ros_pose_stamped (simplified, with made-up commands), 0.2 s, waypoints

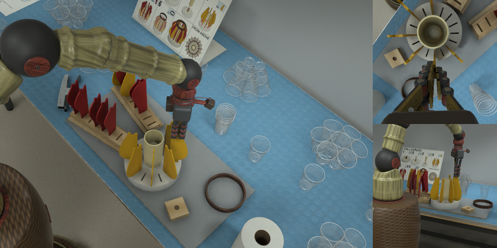R 662 2 1064, -1 -1 -100, 45 89 -1, 3. Base. Camera 293 -598 2096, 32 49 -81, 90 -44 9
pose: {position: {x: 0.6617, y: 0.0023, z: 1.0641}, orientation: {x: -0.230, y: -0.973, z: 0.005, w: 0.004}}
gripper: {position: 0.0030}
base: {forward: 0.0000, left: 0.0000, turn_left: 0.000}

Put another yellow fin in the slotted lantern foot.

pose: {position: {x: 0.6616, y: 0.0018, z: 1.0578}, orientation: {x: -0.230, y: -0.973, z: 0.004, w: 0.004}}
gripper: {position: 0.0000}
